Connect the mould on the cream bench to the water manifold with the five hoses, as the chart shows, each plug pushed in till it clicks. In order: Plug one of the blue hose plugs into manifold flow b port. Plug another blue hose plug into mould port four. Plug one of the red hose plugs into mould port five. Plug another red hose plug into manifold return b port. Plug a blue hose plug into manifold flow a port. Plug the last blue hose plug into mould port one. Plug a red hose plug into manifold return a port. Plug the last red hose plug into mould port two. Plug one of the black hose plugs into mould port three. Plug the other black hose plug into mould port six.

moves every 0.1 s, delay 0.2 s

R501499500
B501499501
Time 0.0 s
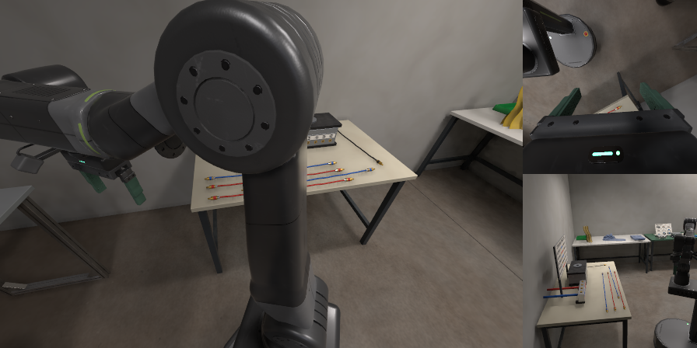C540 R417586329500600500405500532110e499513287

B505496502
R502500500 B511492504
B517488506
B522484509
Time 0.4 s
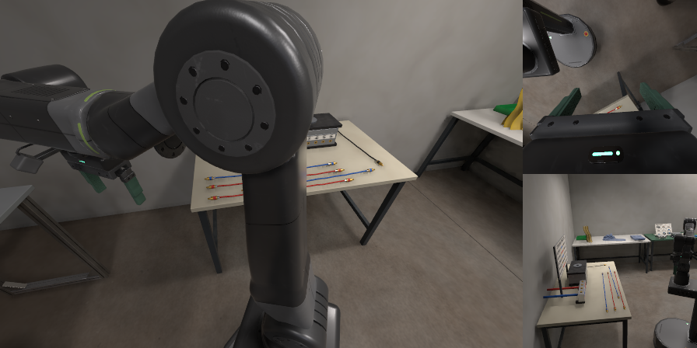C540 R418586329500600500405500532110e499513287

B527480511
B532476513
B537473515
B541470517
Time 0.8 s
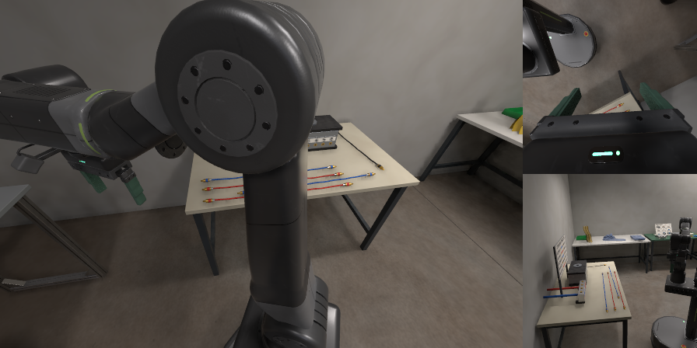C540 R418586329500600500405500532110e499513287

B545467518
B548465519
B551463520
B554461522
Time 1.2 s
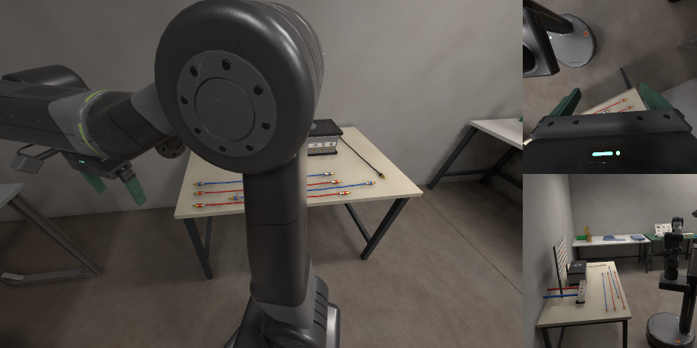C540 R418586329500600500405500532110e499513287

B557459523
B559458524
B559457524
B560457524
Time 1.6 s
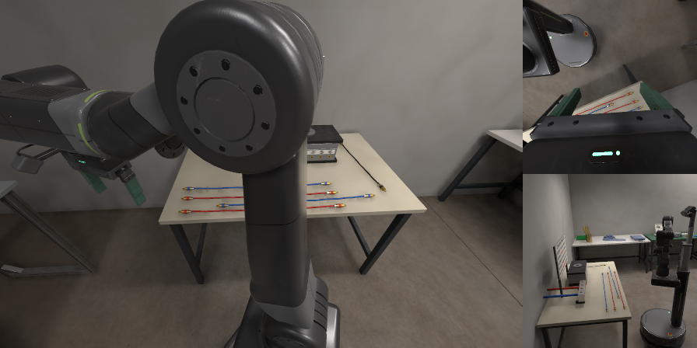C540 R417586329500600500405500532110e499513287

B560457524
B560457524
B559458523
B557459523
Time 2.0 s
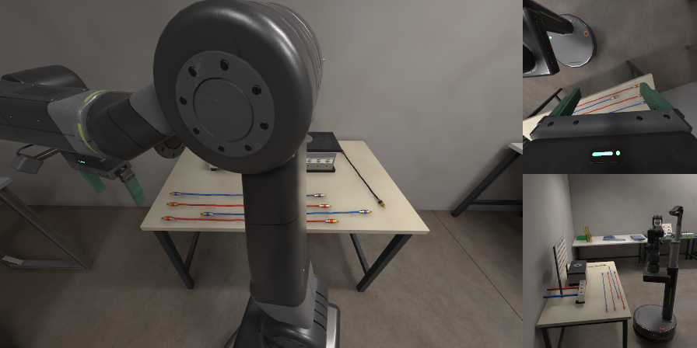C540 R417586329500600500405500532110e498513287

B555461522
B552462521
B549464520
B546466519
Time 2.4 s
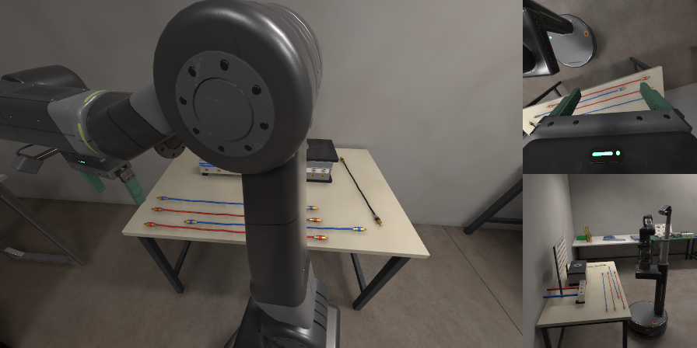C540 R417586329500600500405500532110e498513287

B543469517
B538472515
B533476513
B529479512
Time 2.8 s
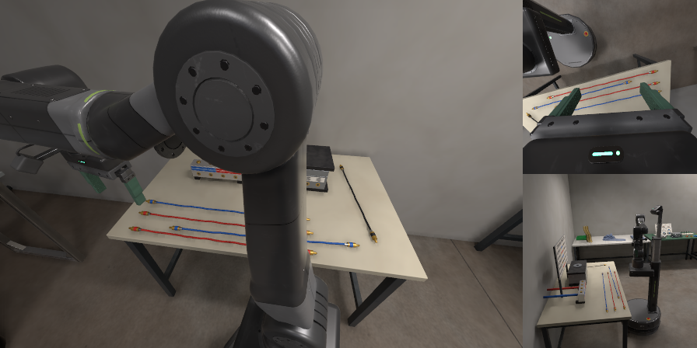C540 R417586329500600500405500532110e498513287

B524483510
B518486507
B513490505
B507494503
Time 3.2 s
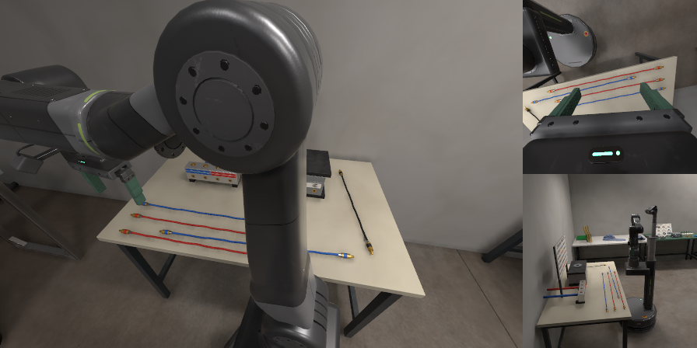C540 R417586329500600500405500532110e498513287

hold
hold
hold
hold
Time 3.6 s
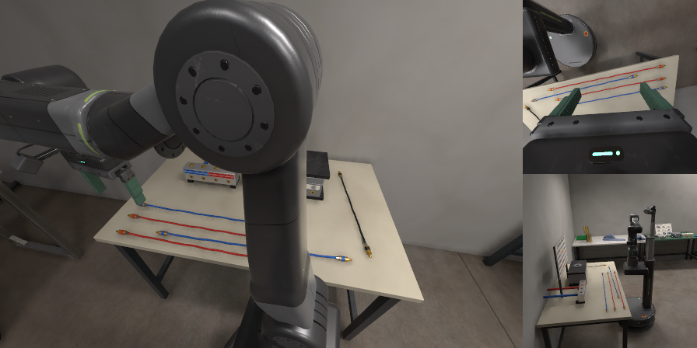C540 R417586329500600500405500532110e498513287

hold
R502500500
R501504500e500504500
R501509500e500510500
R501515500e500517500
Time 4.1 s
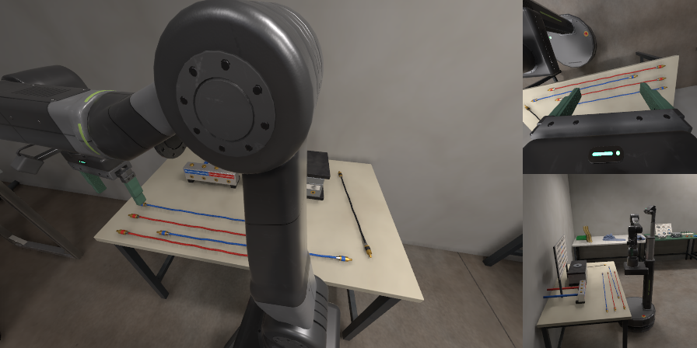C540 R417587329500600500405500532110e498513287

R502520500e500521500
R502524500e499522500
R501527500e499521500
R501524500e499521500
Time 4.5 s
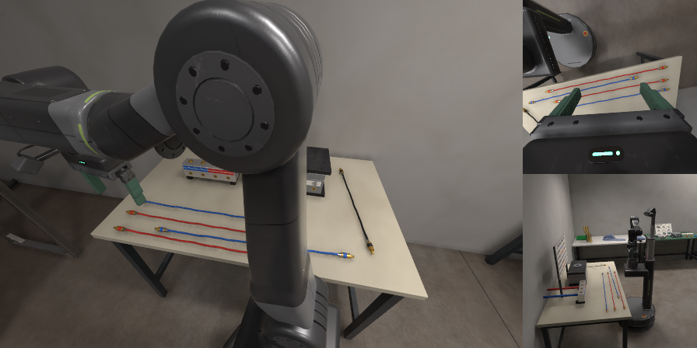C540 R417587329500600500405500532110e498513287

R501521500e500521500
R501520500e500521500
R501519501e500521500
R501519501e500521500
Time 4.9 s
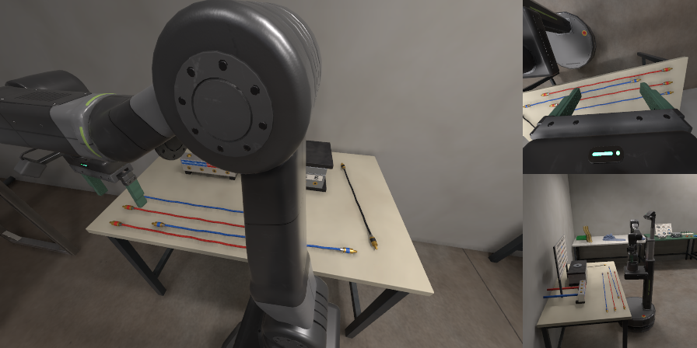C540 R417588329500600500405500532110e498513287

R502520500e500521500
R502521500e500521500
R501521500e500521500
R501520500e499521500
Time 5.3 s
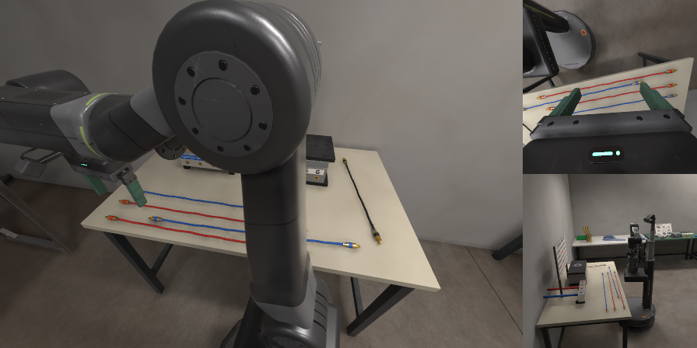C540 R418588329500600500405500532110e498513287

R501519500e500521500
R501519500e500521500
R501521500e500521500
R501520500e500521500
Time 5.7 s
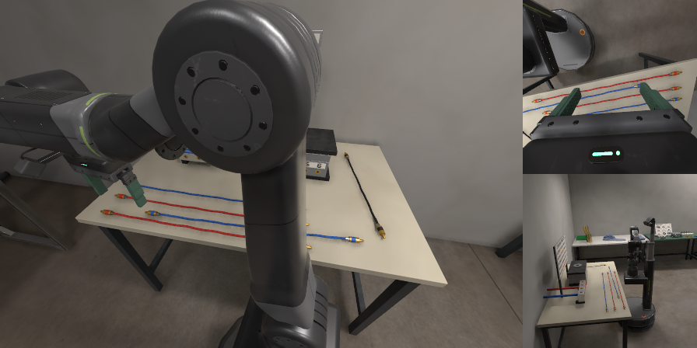C540 R417588329500600500405500532110e498513287

R501519500e500521500
R501516500e501521500
R502511500e501517500
R502505500e500509500
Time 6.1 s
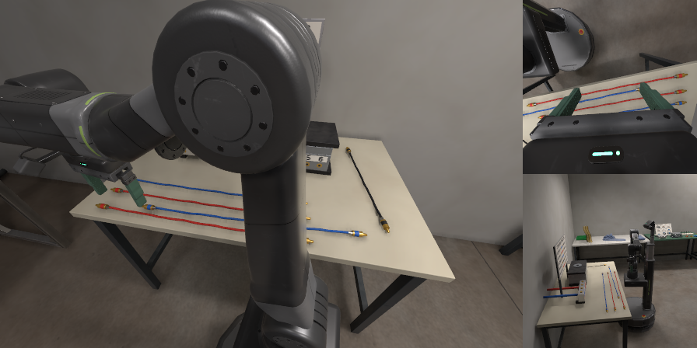C540 R417587329500600500405500532110e498513287

hold
hold
R494506510500499500460
R487511520501497500460
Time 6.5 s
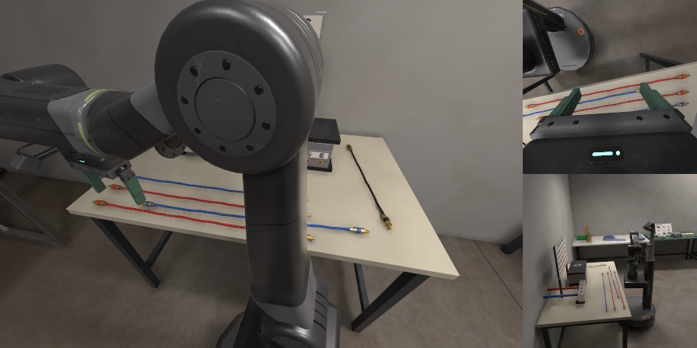C540 R418586329500600500405500532110e499513287

R482515528503492500460
R481515531504486500500
R481515532505483499460
R482514530506482499460
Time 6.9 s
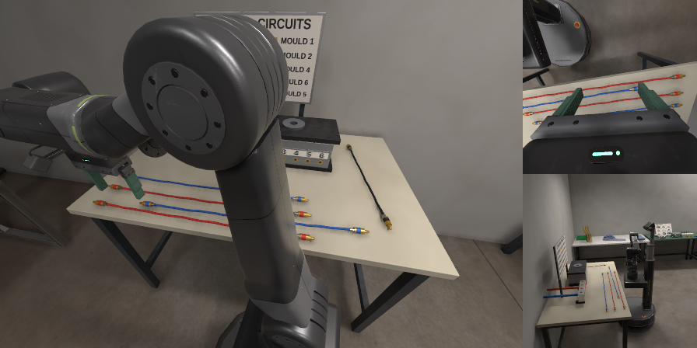C540 R410592340500600503402500521080e488516292

R482514528506482500466
R482513528506482501500
R482514528506482501500
R482513528506482501500
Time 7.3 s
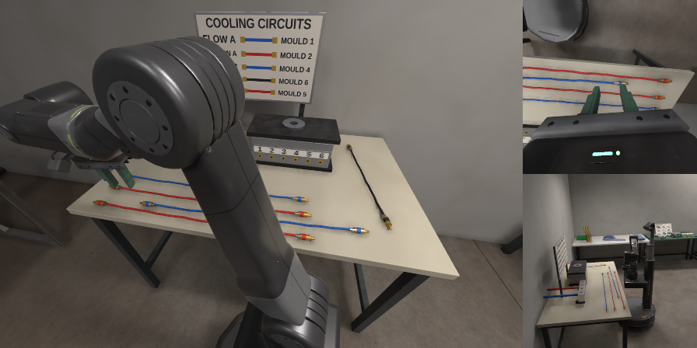C540 R402598352499599511400500494036e479520297

R482513528506482502500
R482513528506482502500
R482513527506481502500
R481513527506481503500
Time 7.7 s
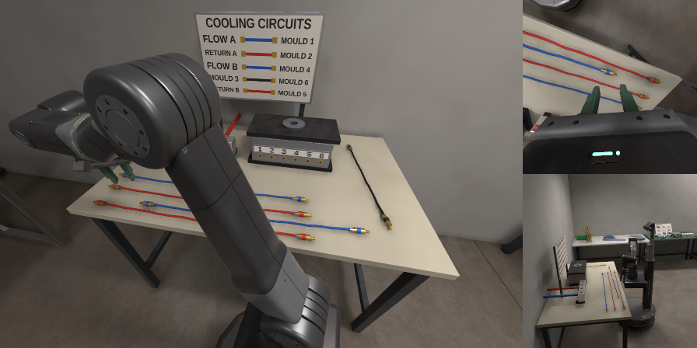C540 R394604364494598518405500468036e471524302

R481513527505482503500
R481513527505482503500
R480513527505482504500
R480513527505482505500
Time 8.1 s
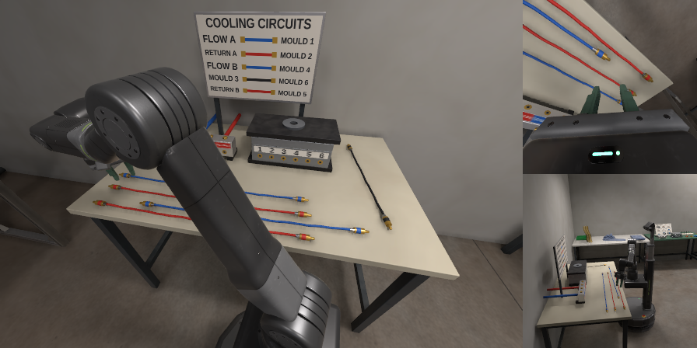C540 R385610376485596523418500443036e465529308

R481513526504482505500
R481513526504482504500
R480512526504482505500
R480513526503482505500
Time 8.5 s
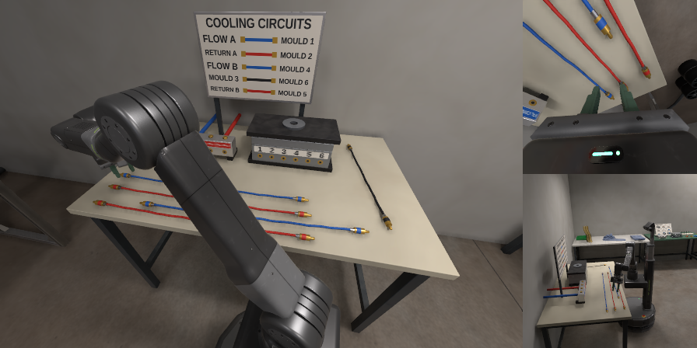C540 R377616387473593523436500423036e460535315

R481512525503482505500
R481513525503482505500
R481512524503482506500
R481513524502482506500
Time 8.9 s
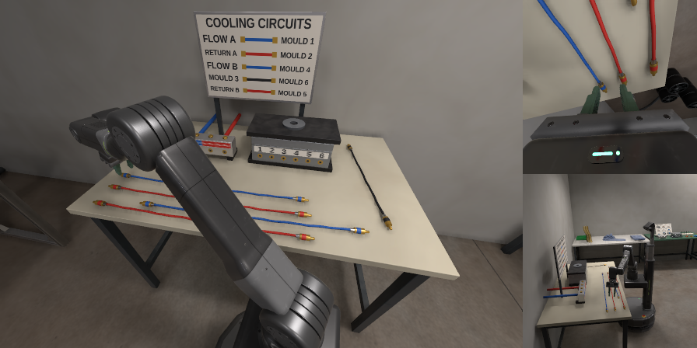C540 R368622398461590518459500409036e455544325

R481513524501485505500
R483513523501489503500
R487509518501494502500
R492505512500497502500
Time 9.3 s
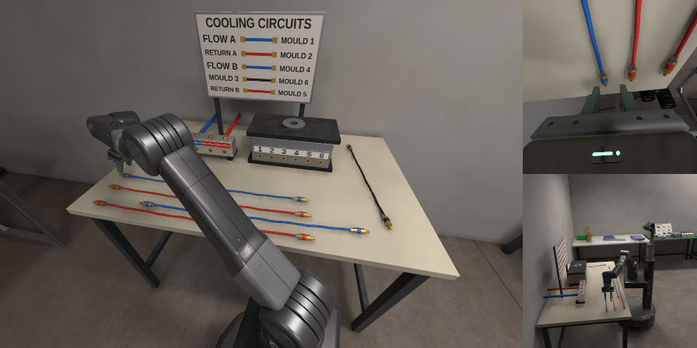C540 R360628409452587510480500402036e449557335

R497502505
hold
hold
hold
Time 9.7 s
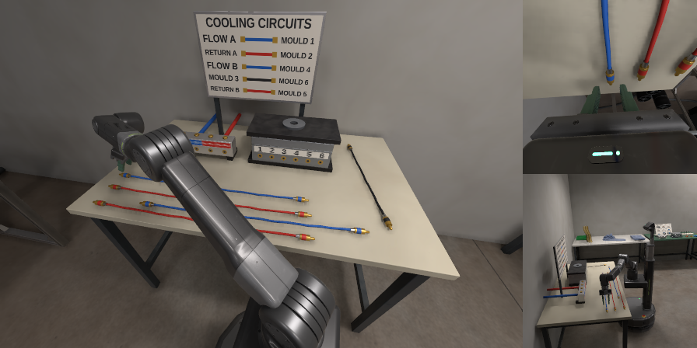C540 R357630412451587508483500401036e447562338

hold
R500498499
R500497498
hold
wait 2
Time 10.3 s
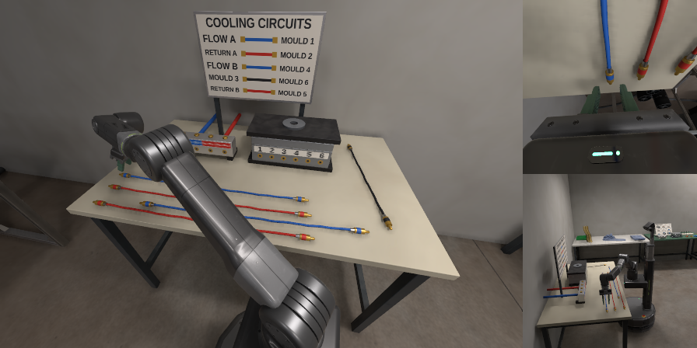C540 R357629412450586508483500401036e447562338

R497509500500501500500
R492519500501502499500
R490525500
R492523500500501500500
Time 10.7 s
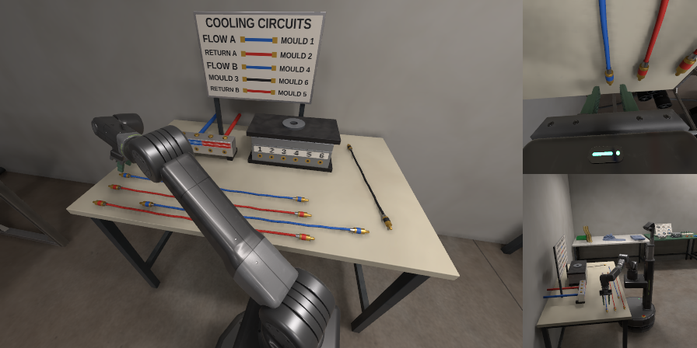C540 R356633412451587509482500402036e446564338

R496518501
R498512500
R500505500
R501502499
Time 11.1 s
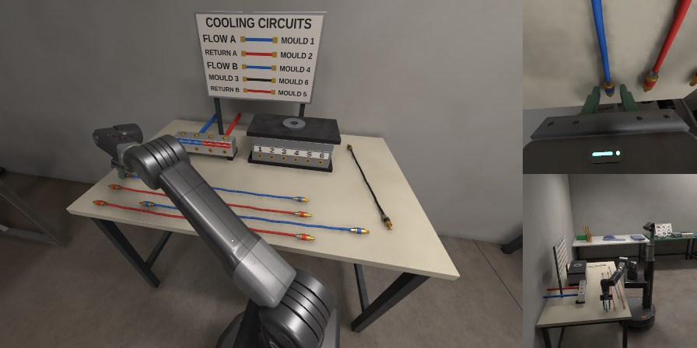C540 R353641412451587510481500402036e443569339

hold
hold
R501499499500500500464
hold
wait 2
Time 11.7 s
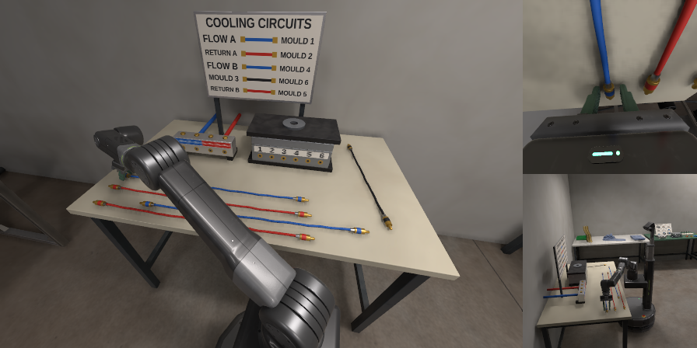C540 R353642412451587510481500402036e443570339

hold
hold
R501497500
R503487500500502500500
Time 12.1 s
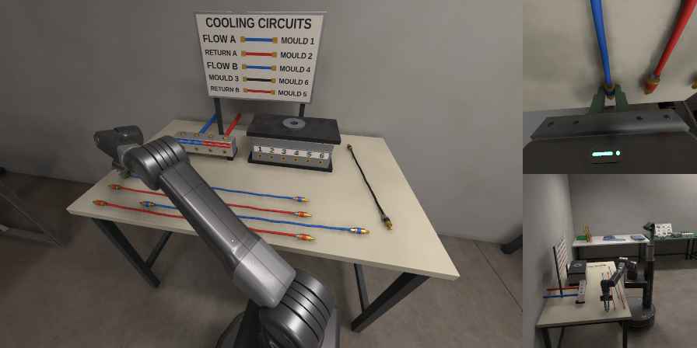C540 R353642412451587509481500402017e443570339

R506476501500504500500
R512469503501510500500
R518470505501515500500
R522473505500518500500
